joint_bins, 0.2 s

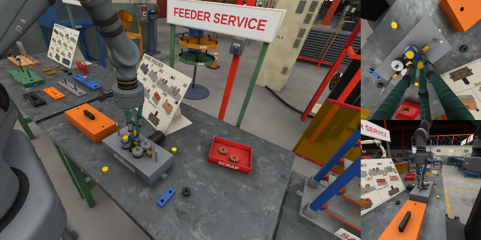R joints -71 65 39 118 -6 27 -8, 442 185 931, 0 0 -100, -12 99 0, 19. Torso joints 847. Base. Camera 178 -286 1385, 60 53 -60, 70 -71 7

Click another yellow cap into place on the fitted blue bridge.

128 128 127 128 128 129 128 18 128 128 128 128
